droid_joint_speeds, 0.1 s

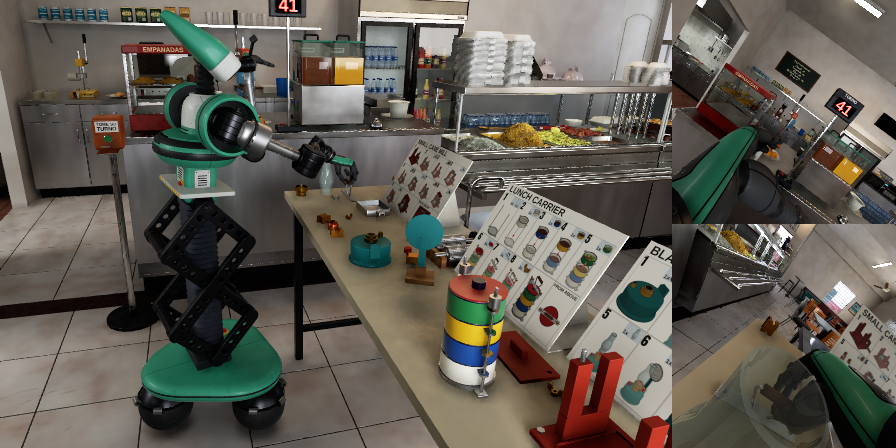R joints 66 11 -77 76 10 -80 82, 621 2 69, 26 -7 -96, 93 -25 26, 11, tips 15 31 124, 24 58 125, 6 57 126, -10 40 63, -21 39 57. L joints 52 -6 -1 138 115 90 -112, 404 380 531, 90 40 -17, 36 -91 -21, 96, tips 15 12 123, 21 -106 124, 4 -106 125, -13 -107 122, -28 -104 102. Torso joints 293. Base. Camera -511 -1726 646, 49 80 -35, 85 -52 2

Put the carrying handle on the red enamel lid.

[0.07, 0.04, 0.08, 0.14, 0.07, -0.13, -0.09, 1.00, 0.000, 0.000, 0.000, -0.001, -0.013, -0.003, 0.000, 0.000, 0.000, 0.000, 0.000, 0.000, 0.007, 0.010, -0.016, 0.00, 0.00, 0.00, 0.00, 0.00, 0.00, 0.00, 0.00, 0.000, 0.000, 0.000, 0.000, 0.000, 0.000, 0.000, 0.000, 0.000, 0.000, 0.000, 0.000, 0.000, 0.000, 0.000, 0.000, 0.000, 0.000, 0.00]
